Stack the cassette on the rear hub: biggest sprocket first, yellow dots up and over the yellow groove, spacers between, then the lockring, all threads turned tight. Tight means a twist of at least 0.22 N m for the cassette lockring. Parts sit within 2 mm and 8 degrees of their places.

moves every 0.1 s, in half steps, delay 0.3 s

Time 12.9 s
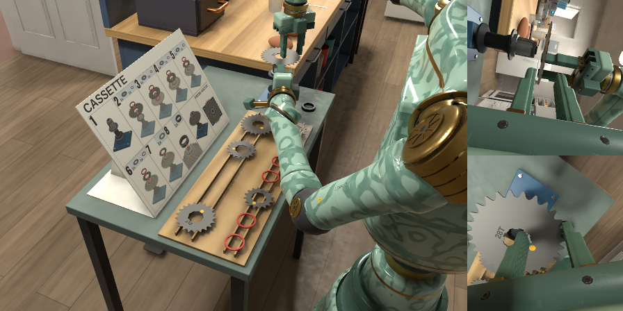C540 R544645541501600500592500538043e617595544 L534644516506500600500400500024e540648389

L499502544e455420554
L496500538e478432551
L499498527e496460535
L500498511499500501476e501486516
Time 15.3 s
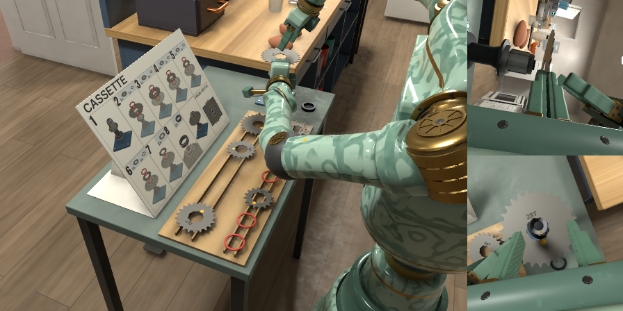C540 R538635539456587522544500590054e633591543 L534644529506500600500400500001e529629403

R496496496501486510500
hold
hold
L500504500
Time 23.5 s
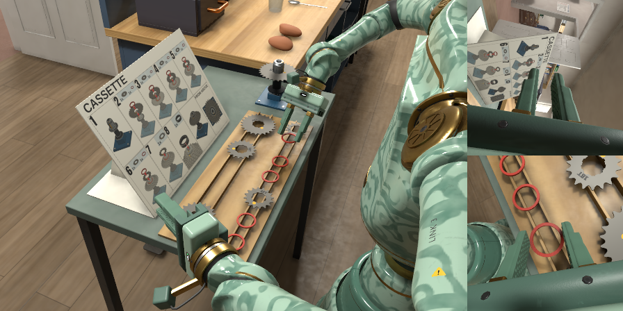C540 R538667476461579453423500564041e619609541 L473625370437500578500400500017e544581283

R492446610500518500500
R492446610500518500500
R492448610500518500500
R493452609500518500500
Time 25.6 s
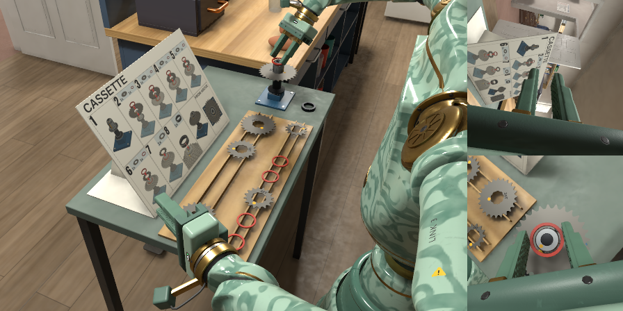C540 R533647538447579469450500586041e634595543 L473625370437500578500400500017e544581283

R501516499
R501520499
R500520500
R500518500e493498501
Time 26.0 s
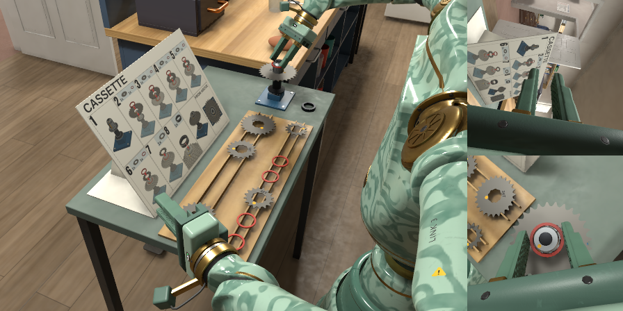C540 R533651538447579469450500587041e634596543 L473625370437500578500400500017e544581283

R503512500
hold
hold
hold
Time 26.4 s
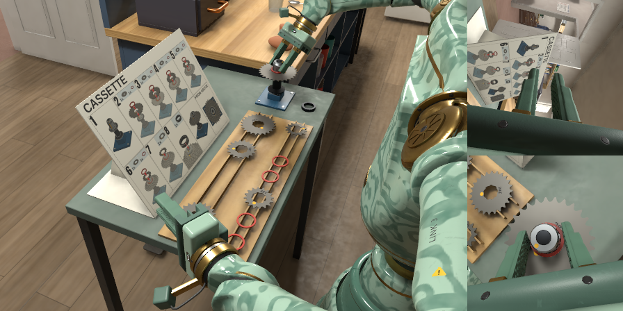C540 R533655538447579469450500586041e633596543 L473625370437500578500400500017e544581283

R500498500501500499512
hold
R501498499500500500500
hold
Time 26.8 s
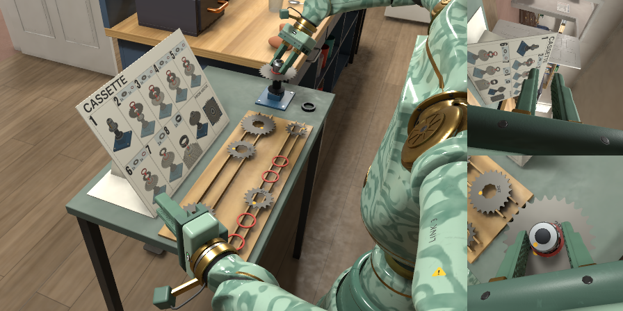C540 R533655538447579470450500587053e633596543 L473625370437500578500400500017e544581283

R506486503
R514462508
R514446506500506500500
R510444496500518500500
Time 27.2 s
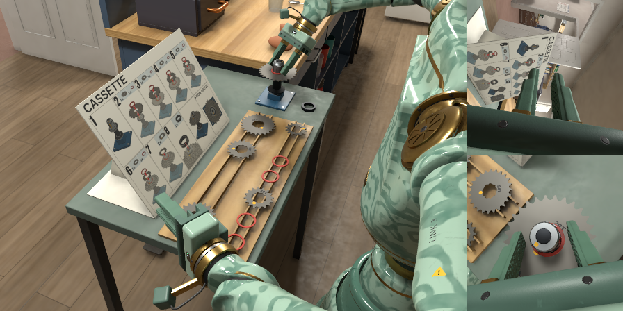C540 R534654538447579469450500587053e634595543 L473625370437500578500400500017e544581283

R500462480500534500540
R487484465500546500540
R480498455499552501540
R479500451499554501524
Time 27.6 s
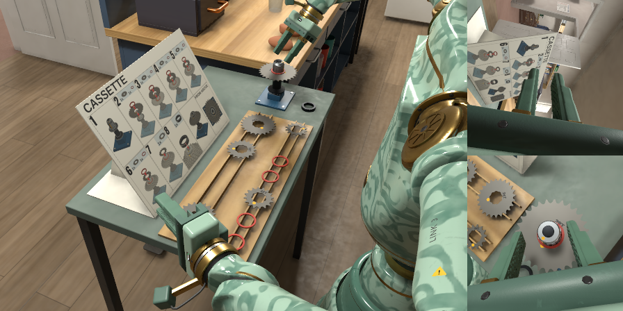C540 R536644537443579478463500593055e639591542 L473625370437500578500400500017e544581283

R479500451500556500500
R479502453500556500500
R479504453500556500500
R480506455501558501500
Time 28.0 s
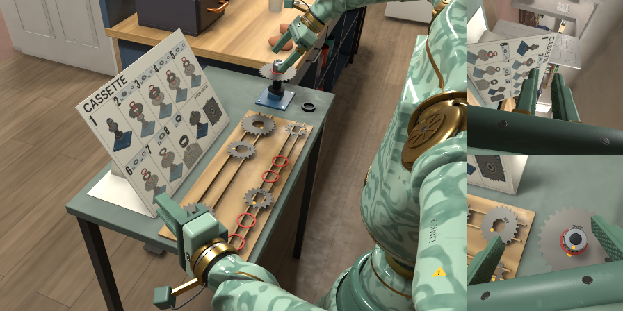C540 R531644526439579505508499600110e636593543 L473625370437500578500400500017e544581283

R481508459501548501500e411504502
R489510472500532500500e426456503
R494508483500522500500e438424500 Le504506499
R499508487499520499500e442422496
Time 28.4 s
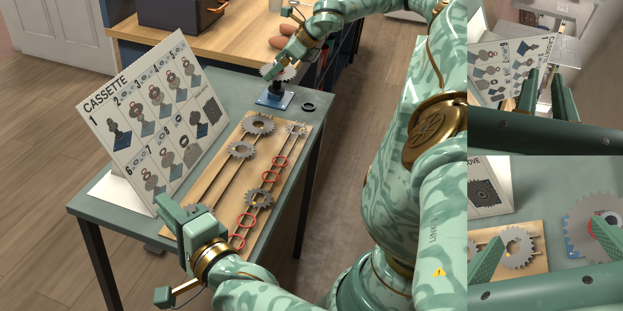C540 R527645517443578526541500591110e619598544 L473625370437500578500400500017e544581283

R500508489500518497500e445436490
R499508487501518499500e442452485
R496514482500524500500e428458476
R493528470500538497500e398472461
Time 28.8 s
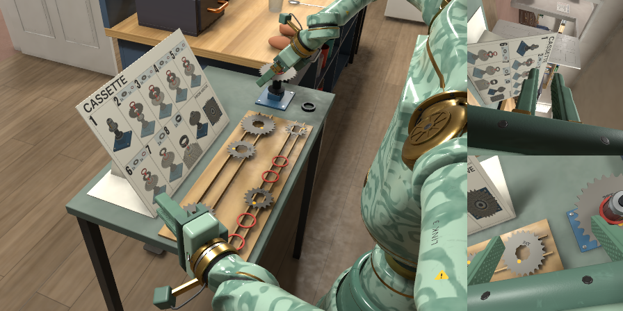C540 R526647514448578534555500584110e606583543 L473625370437500578500400500017e545582283

R487540459501550499500e374492443
R486552452501556499500e372522430
R486554452501556499500e389540427
R489552452500552500500e406536424
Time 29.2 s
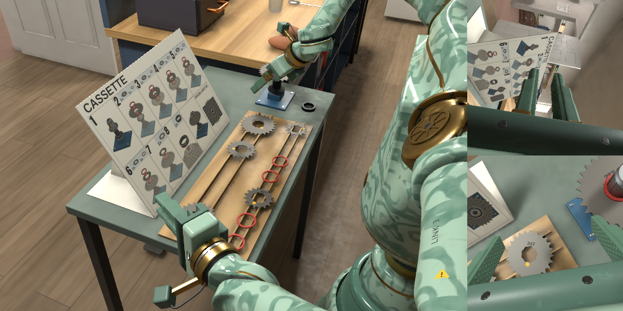C540 R524652508459578547575500566110e585577534 L473625370437500578500400500017e545582283

R491546455501548501500e422528425
R494534466501536501500e445516439
R497522477500522500500
R499508490499510499500
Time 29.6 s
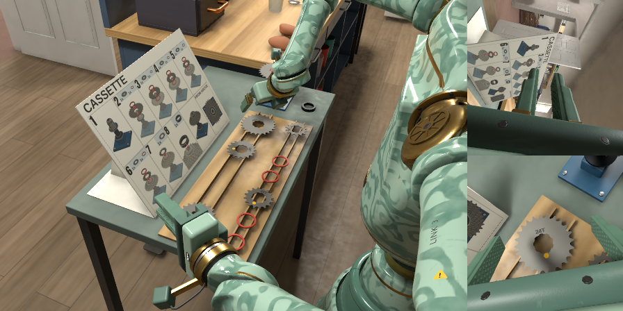C540 R521664497481578560595500531110e564585518 L473625370437500578500400500017e545582283

hold
hold
hold
hold
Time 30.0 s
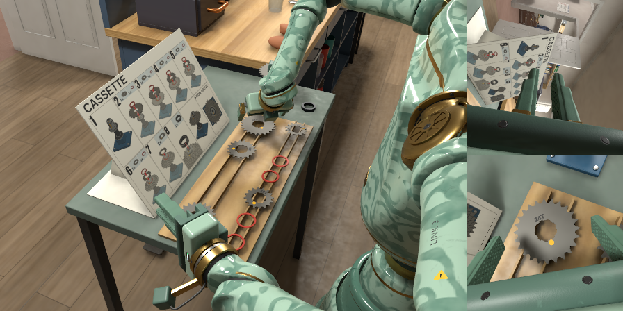C540 R521667494488578562598499520110e559586513 L473625370437500578500400500017e545582283

hold
R501500501
hold
R501500501
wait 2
R496514510
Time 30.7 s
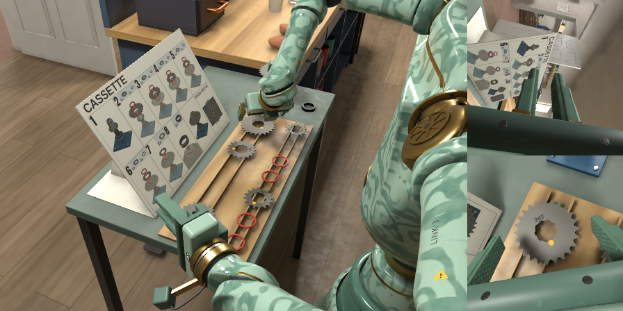C540 R521667494488578561598500520110e560586514 L473625370437500578500400500017e545582283

R493530518
R494532520
R497528517
R499522510501500501500
R500518503
